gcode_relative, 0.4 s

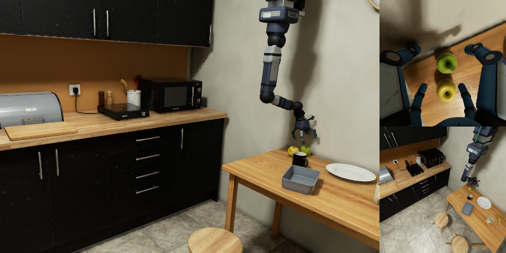R 330 -104 884, 42 -13 -90, -86 -38 -34, 116, tips 0 -66 146, 66 0 146, 0 66 146, -66 0 146. Base. Camera -1583 -1086 1431, 63 74 -25, 77 -64 5

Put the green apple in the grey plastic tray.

G91 G1 X0.3 Y-0.3 Z-0.6 A0.1 B-0.1 C-0.1 S113.5
M100 (thumb) 0.0 2.1 0.0
M100 (index) -2.9 0.0 0.2
M100 (middle) 0.0 -2.9 0.2
M100 (ring) 2.9 0.0 0.2
